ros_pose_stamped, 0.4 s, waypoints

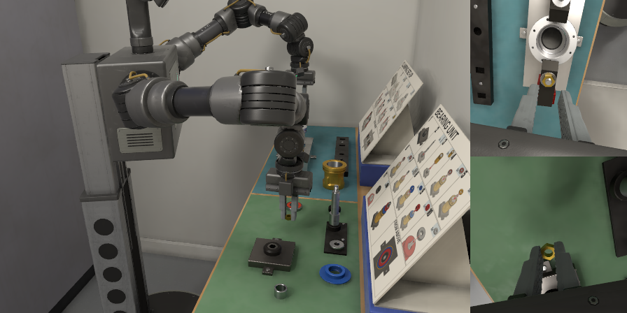R 429 -301 59, 0 0 -100, 92 -39 0, 16. L 565 281 202, 0 0 -100, -92 38 0, 26. Base. Camera 262 -1233 608, 3 93 -37, 100 -5 -4
right_pose: {position: {x: 0.4287, y: -0.3015, z: 0.0590}, orientation: {x: 0.832, y: 0.554, z: 0.000, w: 0.000}}
right_gripper: {position: 0.0158}
left_pose: {position: {x: 0.5653, y: 0.2809, z: 0.2022}, orientation: {x: 0.555, y: -0.832, z: -0.001, w: 0.002}}
left_gripper: {position: 0.0258}
base: {forward: 0.0000, left: 0.0000, turn_left: 0.000}

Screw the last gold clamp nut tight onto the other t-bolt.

right_pose: {position: {x: 0.4288, y: -0.3014, z: 0.0735}, orientation: {x: 0.832, y: 0.555, z: 0.000, w: 0.000}}
right_gripper: {position: 0.0000}
left_pose: {position: {x: 0.5655, y: 0.2808, z: 0.2023}, orientation: {x: 0.555, y: -0.832, z: -0.001, w: 0.002}}
